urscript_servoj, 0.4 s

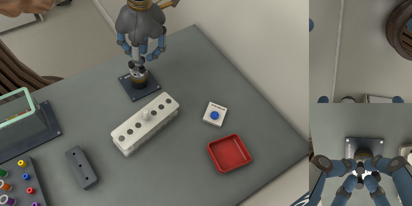R joints 35 115 -108 110 109 -66 165, 633 -103 127, 1 0 -100, -14 -99 0, 24, tips 0 -22 179, 21 0 179, 0 22 179, -21 0 179. L joints -103 -66 103 136 82 -115 144, 467 357 110, 0 -1 -100, 0 -100 1, 195, tips 0 110 179, 110 0 179, 0 -110 179, -110 0 179. Torso joints 262. Base. Camera 688 -595 688, -1 50 -86, 100 6 2
servoj([0.6043, 2.0008, -1.8804, 1.9133, 1.8945, -1.1553, 2.8806]) # right
rq_move(223) # right
set_thumb([0.000, -0.022, 0.179]) # right
set_index([0.021, 0.000, 0.179]) # right
set_middle([0.000, 0.022, 0.179]) # right
set_ring([-0.021, 0.000, 0.179]) # right
servoj([-1.7907, -1.1588, 1.8040, 2.3753, 1.4304, -2.0158, 2.5138]) # left
rq_move(0) # left
set_thumb([0.000, 0.110, 0.179]) # left
set_index([0.110, 0.000, 0.179]) # left
set_middle([0.000, -0.110, 0.179]) # left
set_ring([-0.110, 0.000, 0.179]) # left
set_torso([0.262])
set_base([0.000, 0.000, 0.0000])

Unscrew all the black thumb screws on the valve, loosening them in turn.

servoj([0.6050, 1.9779, -1.8748, 1.9140, 1.8705, -1.1662, 2.8910]) # right
rq_move(224) # right
set_middle([0.000, 0.023, 0.180]) # right
set_ring([-0.022, 0.001, 0.179]) # right
servoj([-1.7896, -1.1574, 1.8016, 2.3750, 1.4274, -2.0149, 2.5122]) # left
set_torso([0.263])
